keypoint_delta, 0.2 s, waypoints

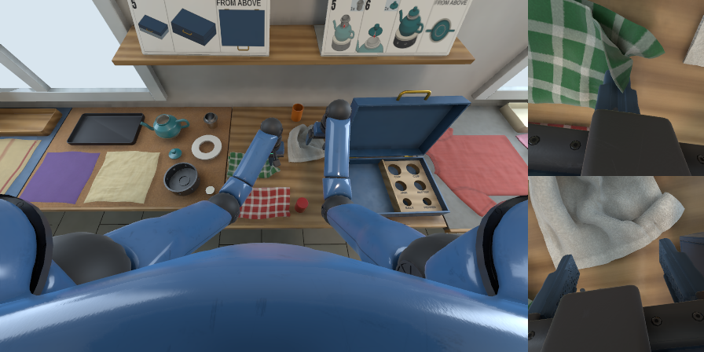R 241 674 514, 0 98 21, 100 0 0, 90. L 38 740 449, 5 100 0, 100 -5 0, 3. Base. Head 0 63. Camera 784, 0 89 45, 100 0 0

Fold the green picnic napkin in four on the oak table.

R499501500501500499501499502 L474478501507499500516500500 B500500500
